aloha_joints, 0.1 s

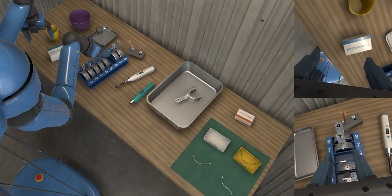R joints -33 20 78 -30 -70 -131, 630 12 122, 65 -15 -75, -22 -98 0, 44. L joints 10 13 103 1 -113 -149, 509 288 142, 6 0 -100, 64 -76 4, 94. Torso joints 789. Base. Camera -52 -619 1145, 47 27 -84, 55 -84 4
[0.174, 0.233, 1.792, 0.015, -1.964, -2.609, 1.00, -0.572, 0.357, 1.368, -0.532, -1.215, -2.290, 0.47, 0.789, 0.000, 0.000, 0.000]

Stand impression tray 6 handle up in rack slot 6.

[0.174, 0.232, 1.794, 0.015, -1.964, -2.609, 1.00, -0.573, 0.356, 1.369, -0.532, -1.216, -2.290, 0.04, 0.789, 0.000, 0.000, 0.000]
